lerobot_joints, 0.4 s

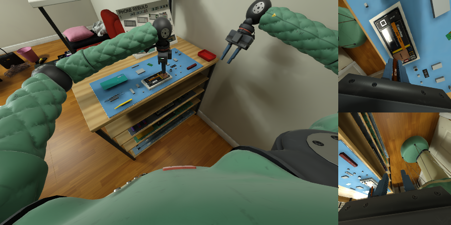R joints 62 78 -54 111 -63 95 -80, 614 -455 157, -20 46 -86, -91 -41 0, 34. L joints 77 16 -76 100 79 -102 157, 703 -130 84, 0 0 -100, 97 -26 -1, 12. Torso joints 579. Base. Camera 130 -23 506, 54 -13 -83, -24 -97 0
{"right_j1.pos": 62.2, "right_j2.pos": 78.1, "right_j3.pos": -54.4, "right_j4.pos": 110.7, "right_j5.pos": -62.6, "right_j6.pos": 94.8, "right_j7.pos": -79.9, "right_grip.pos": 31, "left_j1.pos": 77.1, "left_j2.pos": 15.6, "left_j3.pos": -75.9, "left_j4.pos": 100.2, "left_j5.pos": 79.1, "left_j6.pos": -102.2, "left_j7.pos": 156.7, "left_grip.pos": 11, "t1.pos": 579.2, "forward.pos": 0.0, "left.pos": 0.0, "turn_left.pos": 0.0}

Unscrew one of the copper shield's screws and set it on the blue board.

{"right_j1.pos": 62.2, "right_j2.pos": 78.1, "right_j3.pos": -54.4, "right_j4.pos": 110.7, "right_j5.pos": -62.6, "right_j6.pos": 94.8, "right_j7.pos": -79.9, "right_grip.pos": 31, "left_j1.pos": 76.5, "left_j2.pos": 15.6, "left_j3.pos": -75.6, "left_j4.pos": 100.3, "left_j5.pos": 78.5, "left_j6.pos": -102.1, "left_j7.pos": 169.6, "left_grip.pos": 0, "t1.pos": 579.1, "forward.pos": 0.1, "left.pos": 0.0, "turn_left.pos": 0.0}
